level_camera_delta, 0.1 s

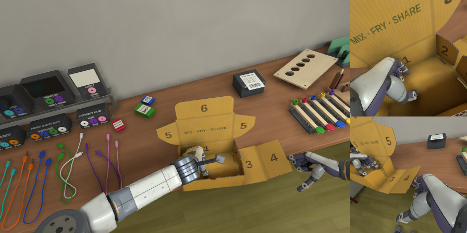R 306 700 326, -72 68 -15, -21 0 98, 59, tips 15 -4 125, 14 97 125, 6 44 74, -10 40 66, -22 39 60. L 15 719 393, 27 96 2, 6 1 -100, 31, tips 16 -16 124, 15 -80 126, 6 -44 73, -10 -41 65, -21 -40 58. Base. Camera 736, -10 73 67, 99 14 0

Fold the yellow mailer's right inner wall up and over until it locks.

R475459521499496505501t500500500i501501500m500500500l500500500 L500513498498500500501t499502500i500501500m500500500r500500500l500500500 B500500500
